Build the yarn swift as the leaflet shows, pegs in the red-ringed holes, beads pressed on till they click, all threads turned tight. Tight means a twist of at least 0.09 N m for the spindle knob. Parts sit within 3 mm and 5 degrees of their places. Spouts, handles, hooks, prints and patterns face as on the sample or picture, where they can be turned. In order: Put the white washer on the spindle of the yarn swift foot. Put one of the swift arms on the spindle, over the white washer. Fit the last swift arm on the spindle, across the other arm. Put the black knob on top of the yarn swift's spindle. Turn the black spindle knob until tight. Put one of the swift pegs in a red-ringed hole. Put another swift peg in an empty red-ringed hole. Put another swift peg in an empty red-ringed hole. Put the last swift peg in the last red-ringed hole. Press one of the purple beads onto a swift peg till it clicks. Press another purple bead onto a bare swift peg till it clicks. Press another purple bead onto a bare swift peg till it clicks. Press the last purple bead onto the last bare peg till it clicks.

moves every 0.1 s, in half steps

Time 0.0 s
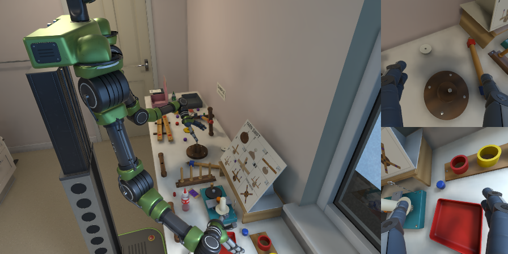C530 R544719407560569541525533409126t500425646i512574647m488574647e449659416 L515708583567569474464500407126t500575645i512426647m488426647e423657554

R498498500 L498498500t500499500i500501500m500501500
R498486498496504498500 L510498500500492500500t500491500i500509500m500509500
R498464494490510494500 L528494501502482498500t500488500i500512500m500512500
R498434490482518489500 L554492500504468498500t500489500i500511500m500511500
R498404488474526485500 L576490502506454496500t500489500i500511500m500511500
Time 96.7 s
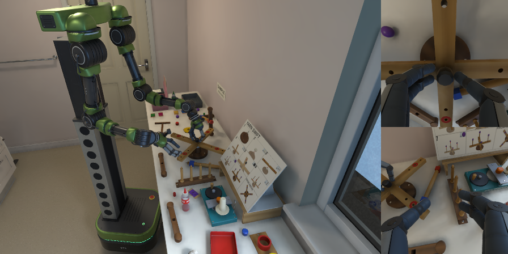C530 R482693518576564509511500401049t500466646i512532646m488532646e367653538 L510717581500600500581500441033t500526645i512475646m488475646e418652627

hold
hold
hold
hold
L496498501500502500500t500494499i500504500m500505500
hold
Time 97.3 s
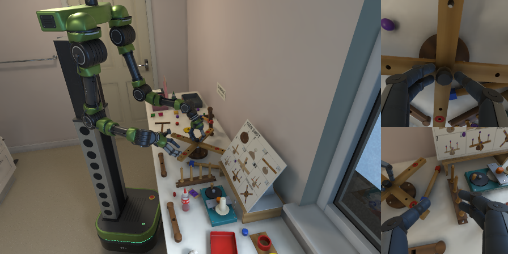C530 R482693518576564509511500401049t500466646i512532646m488532646e367653538 L510717581500600500584500446032t500525646i512476646m488476646e417652627

L496500501500506500500t500494500i500504500
L498500501500510500500t500501500i500504500m500505500
L498500501500524500500t500501500i500504500m500504500
L496498501500540500500i500504500m500505500
L496498501500572500500i500504500m500499500
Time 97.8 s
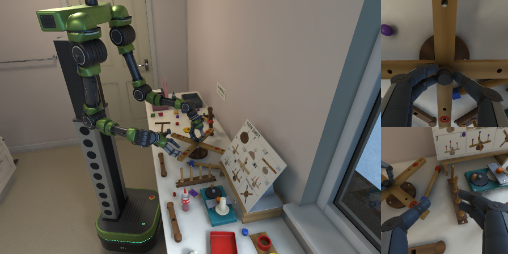C530 R482693518576564509511500401049t500466646i512532646m488532646e367653538 L510717581500600500577500436024t500523646i512482646m488481647e418652628

L497500499500602500500i500505500
L497500499500622500500
L499498498499630498500i500499500m500501500
L497498497497632499500t500492498i500504499m500506499
L497498497498634501500t500487496i500508497m500511497
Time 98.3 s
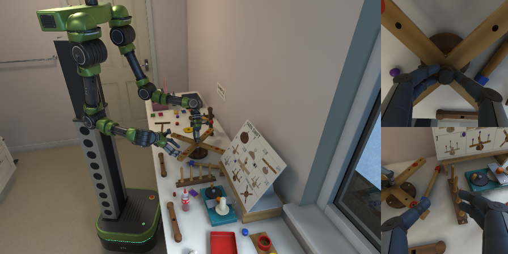C530 R482693518576564509511500401049t500466646i512532646m488532646e367653538 L510718581501600501507501400024t500524646i512484647m488482647e428649626

L497498497498634501500t500484494i500512495m500512496
L496498500498634501500t500486495i500513495
L496498500499634503500t500486495m500512496
L494498500501634502500i500513495
L494498500501632502500
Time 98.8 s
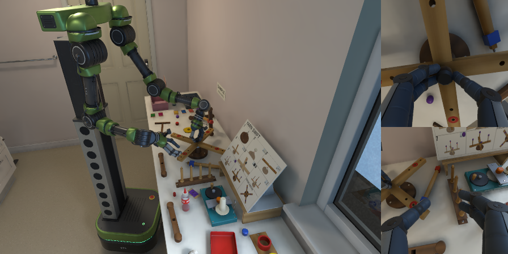C530 R482693518576564509511500401049t500466646i512532646m488532646e366653539 L510718580501600500421501438020t500521645i512484646m488483646e444640620

L494498500501632502500
L493498503501632502500
L493496503501626502500
L493496503501590502500
L493496503501550502500
